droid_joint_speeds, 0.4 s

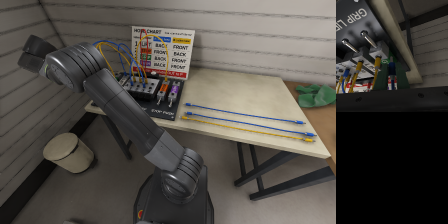R joints -74 54 40 -33 94 94, 409 574 118, 49 -28 -83, 36 93 -9, 13. Torso joints 287. Base. Head 13 48. Camera -93 21 506, 65 15 -74, 23 -97 0

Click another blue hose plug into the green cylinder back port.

[0.28, 0.46, -0.85, -0.15, 0.48, 0.17, 1.00, 0.000, 0.000, 0.000, 0.000, 0.00, 0.00]
